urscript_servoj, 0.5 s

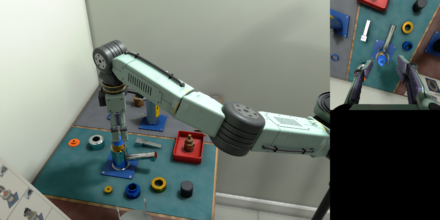R joints -52 112 90 65 -110 -99 -47, 810 175 1000, 0 0 -100, -53 85 0, 62. Torso joints 618. Camera 414 727 1583, 32 -73 -61, -92 -40 0
servoj([-0.8999, 1.9631, 1.5641, 1.1416, -1.9268, -1.7326, -0.8288])
rq_move(123)
set_torso([0.618])

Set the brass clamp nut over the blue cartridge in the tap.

servoj([-1.2391, 1.9407, 1.5031, 1.6179, -1.9463, -1.6152, -1.5328])
